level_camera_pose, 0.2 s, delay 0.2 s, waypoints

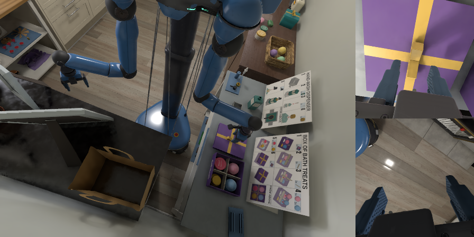R -506 875 603, -6 100 -1, -91 -6 -40, 94. L 477 927 334, -1 100 0, -35 0 -94, 44. Base. Camera 1003, 11 90 43, 99 -12 0
R374719401494600499409494460094 L619732333499600500465500406044 B500500500

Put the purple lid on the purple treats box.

L619736333
